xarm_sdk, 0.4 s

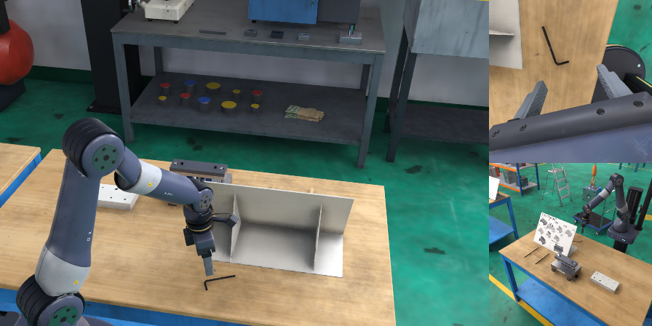R 368 -274 950, 4 -9 -100, -92 -39 0, 80. Base. Camera -649 -499 1969, 82 10 -56, 14 -99 2
arm.set_servo_cartesian([367.5, -274.0, 949.7, -180.0, -5.5, -67.0])
arm.set_gripper_position(621)
base.move(0.0, 0.0, 0.0)

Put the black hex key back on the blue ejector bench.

arm.set_servo_cartesian([358.0, -267.9, 962.1, -180.2, -5.3, -67.1])
base.move(0.0, 0.1, 0.0)
